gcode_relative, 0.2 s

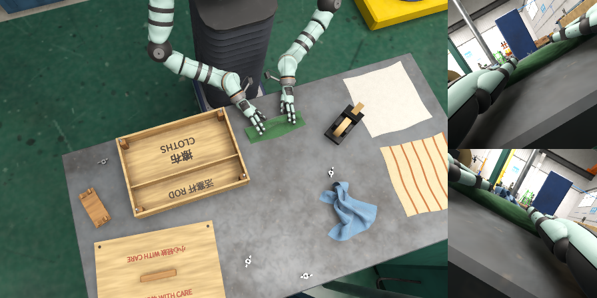R 500 -53 817, 46 36 -81, 87 -2 49, 24, tips 47 87 62, 22 121 81, 3 128 86. L 495 54 817, 46 -35 -81, -87 -2 -49, 24, tips 46 -88 62, 22 -121 81, 4 -128 86. Base. Camera 958 -358 2091, -29 10 -95, 31 95 1

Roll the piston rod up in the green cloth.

T1 G91 G1 X8.4 Y0.1 Z0.6 A0.0 B0.0 C0.0 S23.3
T1 M100 (middle) 0.6 0.1 1.1
T2 G91 G1 X9.3 Y-0.2 Z-0.5 A0.0 B0.0 C0.0 S22.8
